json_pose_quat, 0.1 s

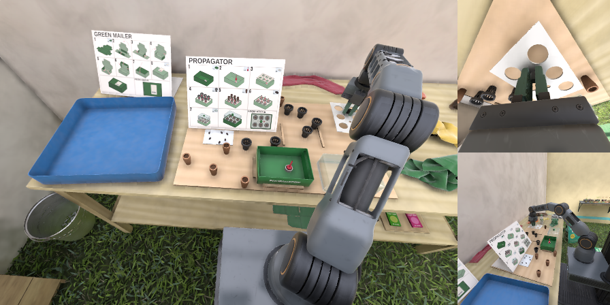R 581 -240 72, 0 0 -100, -58 -82 0, 10. Base. Camera 13 170 553, 59 3 -81, 6 -100 0
{"arm": {"position": [0.581, -0.240, 0.072], "rotation": [0.002, 0.953, -0.303, 0.000], "gripper": 0.010}, "base": [0.000, 0.000, 0.000]}

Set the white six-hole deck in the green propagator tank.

{"arm": {"position": [0.560, -0.214, 0.091], "rotation": [0.002, 0.973, -0.232, 0.000], "gripper": 0.007}}
